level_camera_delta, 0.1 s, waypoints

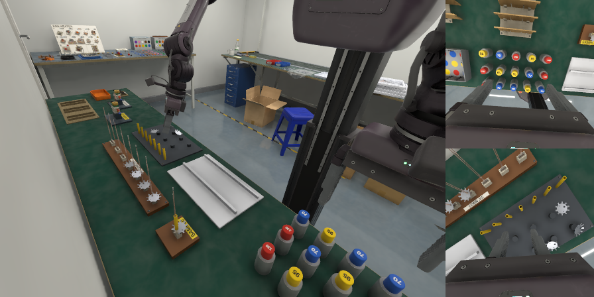R -189 353 669, -29 95 -12, -22 6 97, 44. L 208 214 168, 0 100 0, -65 0 76, 110. Base. Camera 430, 3 54 84, 100 -6 0

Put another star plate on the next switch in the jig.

R509506525502509496499 L500500499500500500500 B500501500
